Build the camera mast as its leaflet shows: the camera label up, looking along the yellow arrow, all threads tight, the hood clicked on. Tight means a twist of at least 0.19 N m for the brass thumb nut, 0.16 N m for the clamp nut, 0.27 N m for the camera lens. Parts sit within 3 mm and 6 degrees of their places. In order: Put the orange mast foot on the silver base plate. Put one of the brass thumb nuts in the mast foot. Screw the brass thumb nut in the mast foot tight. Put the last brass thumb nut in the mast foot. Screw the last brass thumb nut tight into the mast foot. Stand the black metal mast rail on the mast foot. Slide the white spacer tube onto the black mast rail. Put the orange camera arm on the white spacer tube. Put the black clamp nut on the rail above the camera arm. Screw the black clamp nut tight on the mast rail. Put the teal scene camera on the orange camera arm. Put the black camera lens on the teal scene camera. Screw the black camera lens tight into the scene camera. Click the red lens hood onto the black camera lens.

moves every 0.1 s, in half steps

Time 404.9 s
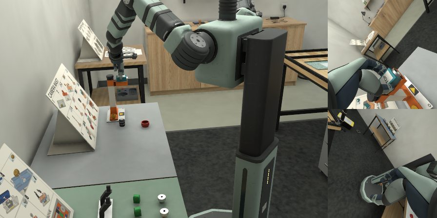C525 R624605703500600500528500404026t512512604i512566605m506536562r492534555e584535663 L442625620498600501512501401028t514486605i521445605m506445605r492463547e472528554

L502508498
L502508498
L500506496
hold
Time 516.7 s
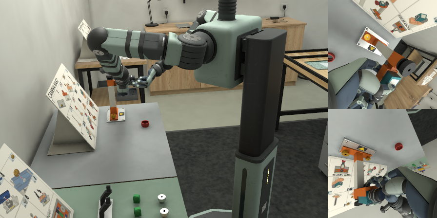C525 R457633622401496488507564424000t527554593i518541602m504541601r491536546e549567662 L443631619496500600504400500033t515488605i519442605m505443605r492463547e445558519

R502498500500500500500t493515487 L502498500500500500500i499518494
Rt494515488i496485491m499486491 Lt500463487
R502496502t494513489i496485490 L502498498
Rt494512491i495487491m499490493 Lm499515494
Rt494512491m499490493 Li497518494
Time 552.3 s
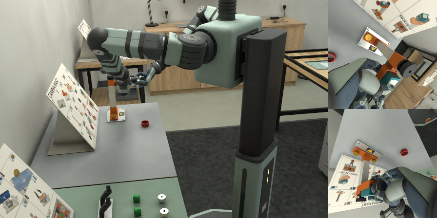C525 R456631623401496489503579438019t508524604i520555604m505557606r492536547e548561662 L444632619496501600504400501033t512486604i521441605m505441605r492463547e445558519

hold
hold
Rt515543472i497484494 Lt505464487
hold
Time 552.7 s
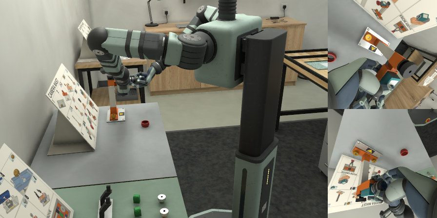C525 R456631623401496489503579438019t509524604i519555604m505557606r492536547e548561662 L444632619496501600504400501033t512486604i521441605m505441605r492463547e445558519

R504500500490500501500
R504500500482500500500
R504500500480498498500
R504498500482498498500
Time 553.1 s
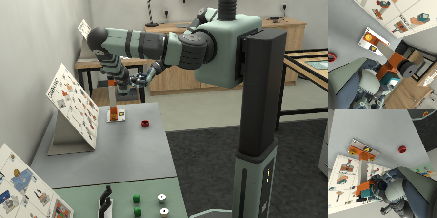C525 R456631623401495489504572430019t510524604i519555604m505557606r492536547e549564662 L444632619496501600504400501033t512486604i521441605m505441605r492463547e445558519

R504498500488500499500
hold
R504498498496500500500t515543471m499470482 L502498498
Lt506464487
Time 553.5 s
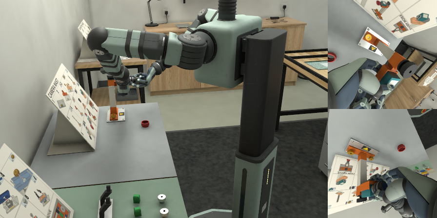C525 R456631623401495489504569428019t511524604i519555604m505557606r492536547e550565663 L444632619496501600504400501033t512486604i521441605m505441605r492463547e445558519

hold
Rt509542472
R500490502494500503500t494515491i500490496m499480489 Lt502464487m500515494
R501488506492500503500t493505500
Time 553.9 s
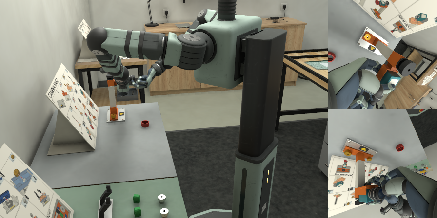C525 R456633622401496488506567426000t525558587i516546600m505542601r492536547e550566663 L443631619496500600504400500033t515487604i520441605m505442605r492463547e445558519

R501488508494502503500t493505500i501489496m499482490
Rt494507497i500488496m498481489
Rt493508495i500488495m498480487
R502498500500500500500t493509494i499487495m498480487 L502498500500500500500t501464487
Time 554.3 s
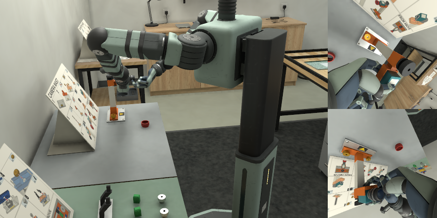C525 R457633622401496488506566425000t525559589i516545601m505541603r492536547e550567663 L443631619496500600504400500033t515487604i520441605m505442605r492463547e445558519

Rt494509493i501487494m498480486
Rt495508493i500487494m498482487
Rt496508494m498484488 L504498498
Rt496507494i500490494
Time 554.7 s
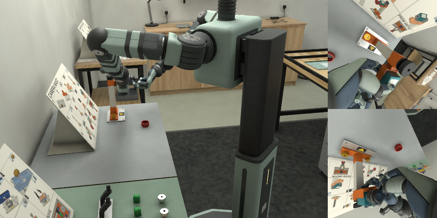C525 R457634621401497488507565425000t530559589i520540599m505536602r492536547e550567663 L443631619496500600504400500033t514486604i520441605m505441605r492463547e445558519

Rt492506496i496495496m498485489r499501499
R504498500500500500500t489504499i495500499m498487491r500501498
Rt490497504i496503501m499491494r500501498
Rt494489509i500506503m499496498r500501498 Lt501464487
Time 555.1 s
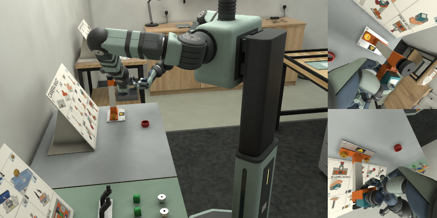C525 R457634621401498488508565425000t524559590i515540599m504533601r492537545e549567663 L443631619496500600504400500033t514486604i520441605m505441605r492463547e445558519

Rt494483512i500509504m499500501
R504498500500500500500t493477513i501512504m499503502
Rt493475513i501513504m500504502r500500501
Ri501511502r500499503
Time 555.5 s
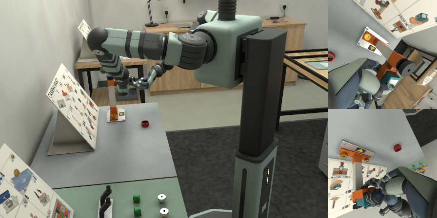C525 R458634621401498488508565425000t522543601i516550603m504538604r491537545e549567663 L443631619496500600504400500033t513486604i520441605m505441605r492463547e445558519

Rt494486506r500499504
Rt496495501i499502500m500502500r500499504
Rt497495501i500501501m501505501r500499503
Rt496487502i501505502m501514502r500499504
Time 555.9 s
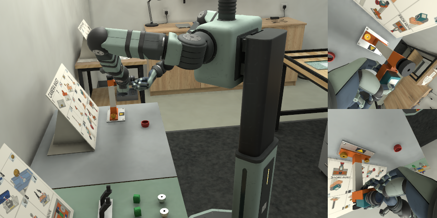C525 R458634621401498488508565425000t518536604i516555604m505541604r492535550e549567663 L443631619495500600503400500033t513486604i520441605m505441605r492463547e445558519

Rt496479502i503509502m501521502r500498506
Rt496478501i500509500m500520500
Rt495478500i500505500
R498490502t493477500i501502500
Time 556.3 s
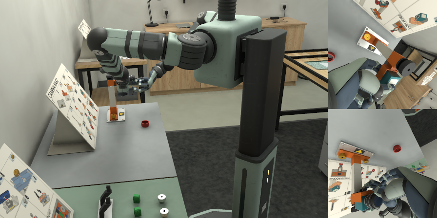C525 R458635620401499487509565424023t518528603i517564605m505562605r492533555e549568663 L443631619495500600503400500033t514486604i520441605m505441605r492463547e445558519

Rt492476500m500502500
Rt491476500i502499500 Lt500464487
Rt491475500
Rt490475499i501499500
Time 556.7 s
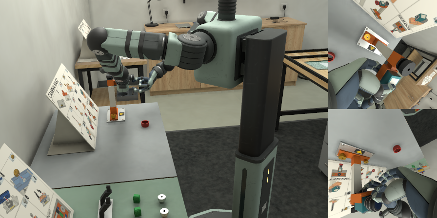C525 R458636620401499488509565424032t516519603i519564605m505563605r492533555e549568663 L443631619495500600503400500034t516487604i520440605m505441605r492463547e445558519

Rt490478499 Lt498463487
Lt497463487
Rt489487499
Rt499504501
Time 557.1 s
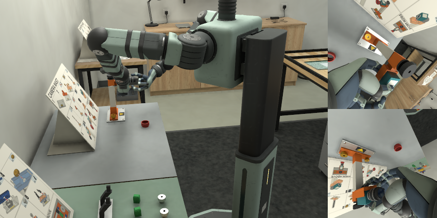C525 R457634621401497488508565424052t506499602i520564605m505563605r492533555e549567663 L444631619496500600503400500033t511486604i520441605m505441605r492463547e445558519

Rt505513502 Lm500517493
Rt507515502 Lt503465487
Rt506512501
Rt505511500 Lt503465488
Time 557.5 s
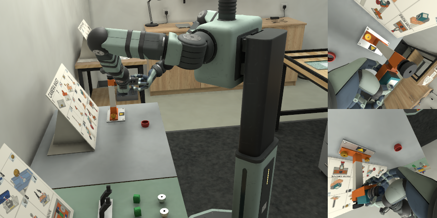C525 R457634621401497488507565425042t510509604i520564605m505563605r492533555e549567663 L444632619496500600503400501032t511485604i521440605m506440605r492463547e445559519

Rt505512500
Rt505512499 Lt503466488
Rt504512499 Lm498518493
Rt503512499 Lt504466488
Rt503513499
Rt502513499
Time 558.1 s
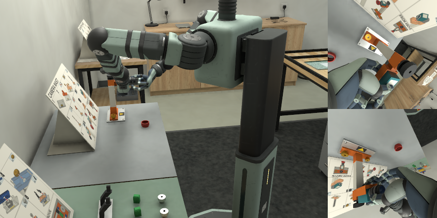C525 R457633621401497488507565425038t513513605i520564605m505563605r492533555e549567663 L444632619496500600504400501032t511485604i521440605m504440605r492463547e445559519

hold
Rt502513498
Rt502513498
Rt502514498 Lt505466488
Li497520494
Rt502514498
Rt502514498
hold
Rt502515497
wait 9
Lt506466489
Lt506466489
Rt503514497 Lt506466488
Lm500519493
hold
hold
hold
hold
Rt502515498
hold
hold
hold
hold
hold
hold
Rt503514497
hold
hold
hold
hold
hold
hold
Lt506466488
hold
hold
Rt502514497
hold
hold
hold
hold
hold
hold
Lm500519492
hold
Li498521493
hold
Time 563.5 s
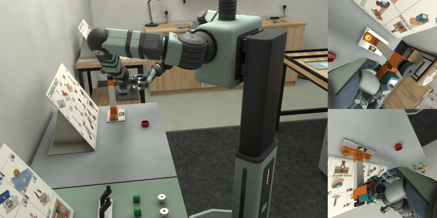C525 R457633622401497488507565425035t512516604i520564605m505563605r492533555e549567663 L444632619496500600504400501033t512485604i520440606m504440605r492463547e445559519

R520506496500500500500t502510497i500503500m500503500
R548502500502500502500t502506498i500506500m500507500
R583502502506496503500t502503499i500507500 Lt506466488
R609500501513490505500t499500500m500505500 Lm500518493
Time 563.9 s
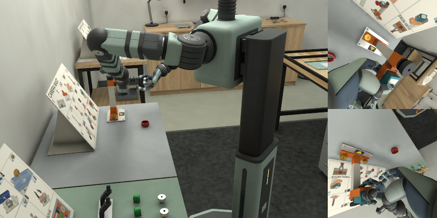C525 R466633622401496487507567426036t515520603i520568605m505569605r492533555e556565665 L443631619496500600504400500033t514485604i520440606m504440605r492463547e445558519

R620500496521484508500t498491501
R619500484532478512500t498489501
R606500475542472517500 Lt503465488
R587498470548468518500
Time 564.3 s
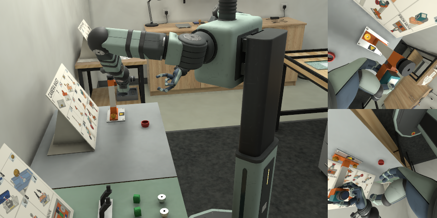C525 R491633619405493471510583445048t513511604i520571605m505571605r492533555e570559669 L444631619496500600504400500033t514485604i520440606m505441605r492463547e445558519

R569496468548468518500
R556496465550466516500 Lt502466488
R546498464550466518500
R540498463549466520500
